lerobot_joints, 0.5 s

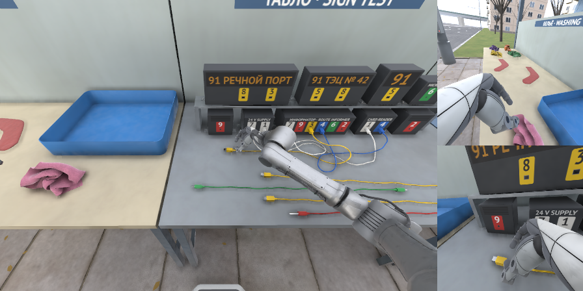R joints 32 35 -43 101 32 -48 75, 691 -76 863, 4 64 -77, 100 -6 0, 15, tips 16 28 122, 18 73 123, 7 47 80, -11 43 71. L joints -12 50 26 132 17 -94 106, 447 640 1045, 65 0 -76, 0 -100 0, 15, tips 15 -28 134, 16 -73 136, 7 -47 80, -11 -43 71. Torso joints 735. Base. Head 0 46. Camera 134 1 1435, 69 0 -72, 0 -100 0
{"right_j1.pos": 32.4, "right_j2.pos": 34.6, "right_j3.pos": -43.4, "right_j4.pos": 101.1, "right_j5.pos": 31.6, "right_j6.pos": -47.8, "right_j7.pos": 74.5, "right_grip.pos": 15, "right_thumb_x.pos": 16.0, "right_thumb_y.pos": 28.4, "right_thumb_z.pos": 122.4, "right_index_x.pos": 17.7, "right_index_y.pos": 73.1, "right_index_z.pos": 123.3, "right_middle_x.pos": 6.6, "right_middle_y.pos": 46.7, "right_middle_z.pos": 80.0, "right_ring_x.pos": -10.6, "right_ring_y.pos": 43.4, "right_ring_z.pos": 71.2, "left_j1.pos": -11.7, "left_j2.pos": 49.6, "left_j3.pos": 25.7, "left_j4.pos": 132.0, "left_j5.pos": 16.9, "left_j6.pos": -93.6, "left_j7.pos": 105.8, "left_grip.pos": 15, "left_thumb_x.pos": 14.9, "left_thumb_y.pos": -28.4, "left_thumb_z.pos": 134.3, "left_index_x.pos": 16.5, "left_index_y.pos": -73.3, "left_index_z.pos": 135.5, "left_middle_x.pos": 6.9, "left_middle_y.pos": -46.8, "left_middle_z.pos": 80.1, "left_ring_x.pos": -10.6, "left_ring_y.pos": -43.3, "left_ring_z.pos": 71.4, "t1.pos": 735.0, "forward.pos": 0.0, "left.pos": 0.0, "turn_left.pos": 0.0, "pan.pos": -0.1, "tilt.pos": 45.9}

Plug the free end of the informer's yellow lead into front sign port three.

{"right_j1.pos": 31.6, "right_j2.pos": 30.5, "right_j3.pos": -44.4, "right_j4.pos": 96.7, "right_j5.pos": 27.8, "right_j6.pos": -45.9, "right_j7.pos": 74.6, "right_grip.pos": 14, "right_thumb_x.pos": 16.1, "right_thumb_y.pos": 28.2, "right_thumb_z.pos": 122.4, "right_index_x.pos": 17.7, "right_index_y.pos": 72.9, "right_index_z.pos": 123.2, "right_middle_x.pos": 6.6, "right_middle_y.pos": 46.8, "right_middle_z.pos": 80.2, "right_ring_x.pos": -10.7, "right_ring_y.pos": 43.9, "right_ring_z.pos": 70.7, "left_j1.pos": -11.7, "left_j2.pos": 49.6, "left_j3.pos": 25.7, "left_j4.pos": 132.0, "left_j5.pos": 16.9, "left_j6.pos": -93.6, "left_j7.pos": 105.8, "left_grip.pos": 15, "left_thumb_x.pos": 14.6, "left_thumb_y.pos": -28.4, "left_thumb_z.pos": 134.3, "left_index_x.pos": 16.3, "left_index_y.pos": -72.9, "left_index_z.pos": 135.5, "left_middle_x.pos": 6.9, "left_middle_y.pos": -46.9, "left_middle_z.pos": 80.4, "left_ring_x.pos": -10.6, "left_ring_y.pos": -43.1, "left_ring_z.pos": 70.8, "t1.pos": 735.0, "forward.pos": 0.0, "left.pos": 0.0, "turn_left.pos": 0.0, "pan.pos": -0.1, "tilt.pos": 45.9}
